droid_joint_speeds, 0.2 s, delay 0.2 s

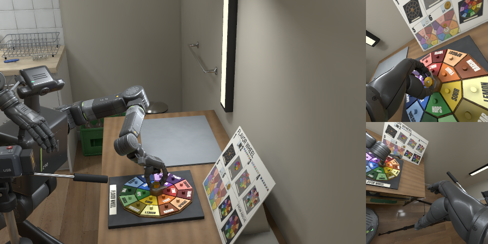R joints 165 64 -81 114 119 -115 58, 267 -276 393, -1 1 -100, 100 0 -1, 96, tips 15 -12 123, 21 106 124, 4 106 125, -13 107 122, -28 104 102. L joints 116 16 -105 99 74 -99 124, 527 63 72, 1 0 -100, -73 -68 -1, 30, tips 15 -24 124, 24 -69 125, 6 -69 125, -10 -41 66, -22 -39 59. Torso joints 185. Base. Camera 1021 -1233 997, -25 87 -43, 96 28 -1

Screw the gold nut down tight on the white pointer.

[0.00, 0.00, 0.00, -0.02, 0.00, -0.01, -0.01, 0.00, 0.000, 0.000, 0.000, 0.000, 0.000, 0.000, 0.000, 0.000, 0.000, 0.000, 0.000, 0.000, 0.000, 0.000, 0.000, 0.01, 0.00, 0.00, -0.01, 0.01, 0.00, 0.02, 0.73, 0.000, 0.000, 0.000, 0.000, 0.013, 0.000, 0.000, -0.016, 0.001, 0.000, 0.000, 0.000, 0.000, 0.000, 0.000, -0.004, 0.000, 0.000, 0.00]
